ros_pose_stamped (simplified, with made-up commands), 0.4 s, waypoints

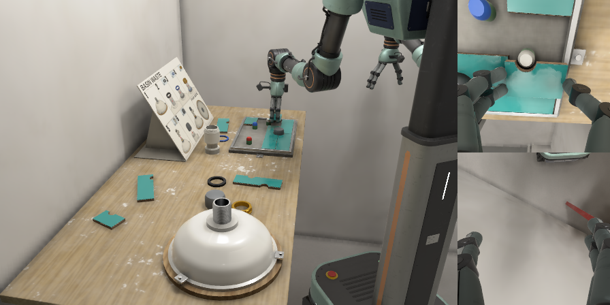R 432 -238 153, 0 0 -100, 0 100 0, 126, tips 0 -75 146, 12 74 147, -12 74 147. L 493 230 51, 0 1 -100, 87 -50 0, 68, tips 0 45 145, 12 -40 146, -12 -40 146. Base. Camera -942 918 643, 85 -29 -43, -32 -95 -1
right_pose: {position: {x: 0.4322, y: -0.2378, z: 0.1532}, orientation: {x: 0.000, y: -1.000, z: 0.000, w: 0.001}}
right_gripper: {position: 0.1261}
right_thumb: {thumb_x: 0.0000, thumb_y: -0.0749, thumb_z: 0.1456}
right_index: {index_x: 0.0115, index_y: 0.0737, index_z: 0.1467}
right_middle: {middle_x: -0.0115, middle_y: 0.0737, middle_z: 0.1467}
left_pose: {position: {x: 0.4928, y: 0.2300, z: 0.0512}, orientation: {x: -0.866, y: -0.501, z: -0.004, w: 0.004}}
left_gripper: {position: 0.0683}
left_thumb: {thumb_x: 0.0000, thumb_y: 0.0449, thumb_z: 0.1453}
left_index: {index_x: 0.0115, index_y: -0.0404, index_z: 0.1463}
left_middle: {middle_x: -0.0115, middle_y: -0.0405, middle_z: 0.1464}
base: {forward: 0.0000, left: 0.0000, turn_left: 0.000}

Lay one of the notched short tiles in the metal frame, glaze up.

right_pose: {position: {x: 0.4323, y: -0.2375, z: 0.1531}, orientation: {x: 0.000, y: -1.000, z: 0.001, w: 0.000}}
right_index: {index_x: 0.0115, index_y: 0.0736, index_z: 0.1468}
right_middle: {middle_x: -0.0115, middle_y: 0.0736, middle_z: 0.1468}
left_pose: {position: {x: 0.4925, y: 0.2302, z: 0.0384}, orientation: {x: -0.867, y: -0.499, z: -0.005, w: 0.008}}
left_gripper: {position: 0.0537}
left_thumb: {thumb_x: 0.0000, thumb_y: 0.0300, thumb_z: 0.1441}
left_index: {index_x: 0.0115, index_y: -0.0285, index_z: 0.1452}
left_middle: {middle_x: -0.0115, middle_y: -0.0284, middle_z: 0.1453}
base: {forward: 0.0001, left: -0.0001, turn_left: 0.000}
